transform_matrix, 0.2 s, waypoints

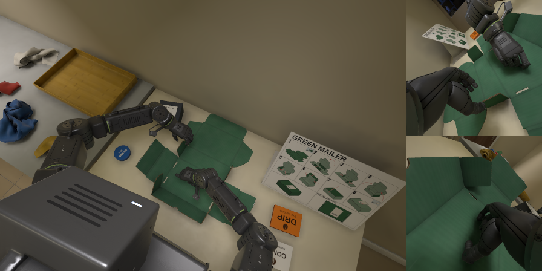R 368 90 2, 0 -1 -100, 0 100 -1, 32, tips 13 9 91, 13 70 92, 5 37 62, -8 34 56, -18 33 50. L 497 183 109, 0 1 -100, -17 99 1, 34, tips 13 -16 105, 17 -63 105, 3 -63 106, -10 -63 102, -23 -65 91. Base. Camera 141 -112 1036, 41 22 -89, 48 -88 1
right matrix: -1.000 0.004 0.001 0.368 0.004 1.000 -0.007 0.090 -0.001 -0.007 -1.000 0.002; gripper: 0.032; thumb: 0.013 0.009 0.091; index: 0.013 0.070 0.092; middle: 0.005 0.037 0.062; ring: -0.008 0.034 0.056; little: -0.018 0.033 0.050
left matrix: -0.985 -0.170 -0.001 0.497 -0.170 0.985 0.005 0.183 0.000 0.005 -1.000 0.109; gripper: 0.034; thumb: 0.013 -0.016 0.105; index: 0.017 -0.063 0.105; middle: 0.003 -0.063 0.106; ring: -0.010 -0.063 0.102; little: -0.023 -0.065 0.091
base: 0.000 0.000 0.000

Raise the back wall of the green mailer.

right matrix: -1.000 0.006 0.000 0.368 0.006 1.000 -0.006 0.088 0.000 -0.006 -1.000 -0.006; gripper: 0.035; thumb: 0.013 0.009 0.090; index: 0.012 0.077 0.094; ring: -0.009 0.034 0.055
left matrix: -0.987 -0.162 0.006 0.498 -0.162 0.987 0.004 0.183 -0.006 0.003 -1.000 0.108; gripper: 0.030; thumb: 0.013 -0.020 0.105; index: 0.017 -0.061 0.106; middle: 0.004 -0.059 0.106; ring: -0.010 -0.061 0.102; little: -0.023 -0.061 0.091
